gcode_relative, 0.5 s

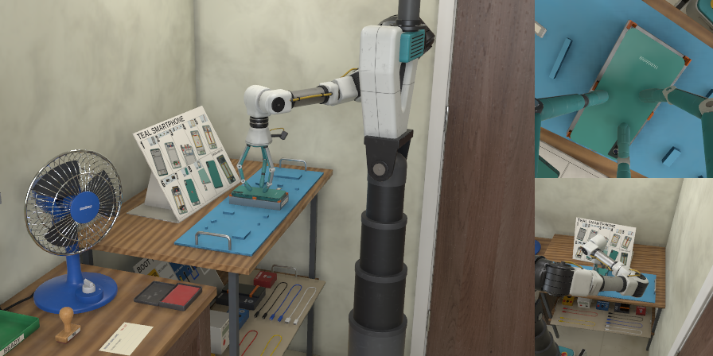R 481 -191 62, 0 0 -100, -15 99 0, 41, tips 0 -27 200, 24 13 199, -23 13 199. Base. Camera -507 1681 809, 43 -84 -32, -89 -46 1

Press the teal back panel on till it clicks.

G91 G1 X-0.2 Y-0.7 Z-10.6 A0.0 B0.0 C0.0 S42.1
